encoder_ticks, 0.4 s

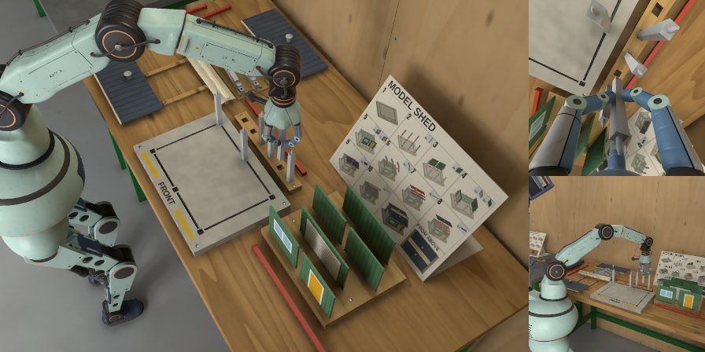R joints 29 46 58 4 69 -34, 559 -306 127, 0 0 -100, 100 7 0, 11, tips 0 -11 145, 13 7 146, -12 7 146. Torso joints 285. Base. Camera 107 -1098 1218, 27 53 -81, 89 -45 0
2374,2569,2712,2093,2835,1662,11,0,-11,145,13,7,146,-12,7,146,285,0,0,2048

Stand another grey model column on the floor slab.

2424,2542,2728,2098,2850,1616,0,0,-2,141,0,0,139,0,0,139,285,0,0,2048
